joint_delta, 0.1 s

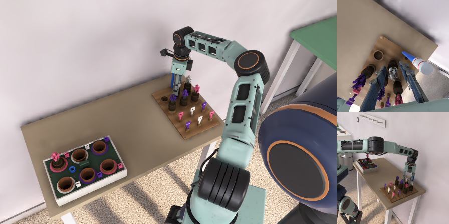R joints -83 -74 -118 70 -64 71 -39, 278 -572 71, 1 0 -100, 6 -100 1, 45. Torso joints 389. Base. Camera 117 355 1018, 13 -63 -77, -96 -28 7

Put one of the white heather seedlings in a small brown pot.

R500500500500500500500488 B500500500
